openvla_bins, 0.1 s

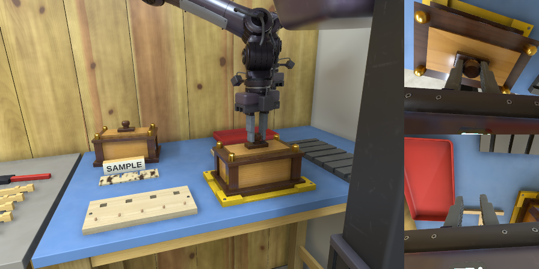R 247 -110 950, 4 96 29, 39 25 -89, 27. L 147 5 687, 4 96 29, 90 -16 41, 27. Base. Camera 351, -4 -96 -29

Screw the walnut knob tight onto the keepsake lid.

128 128 128 128 128 128 62 129 128 128 130 172 141 39 128 128 128
